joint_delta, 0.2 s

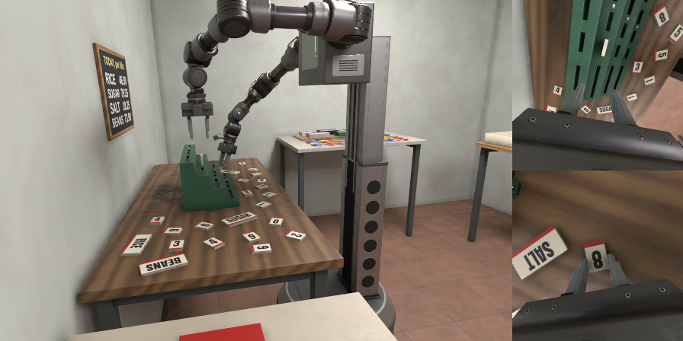R joints 43 53 -85 79 -28 -11 -113, 503 -390 18, 34 24 -91, 57 -82 0, 35. L joints 96 8 -118 76 -65 12 -108, 586 111 257, 0 -1 -100, -100 -5 0, 47. Torso joints 920. Base. Camera 520 1291 419, -11 -96 -25, -99 13 -4

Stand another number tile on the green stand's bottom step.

R507510503521489491508492 L500501500501500500500500 B500500500
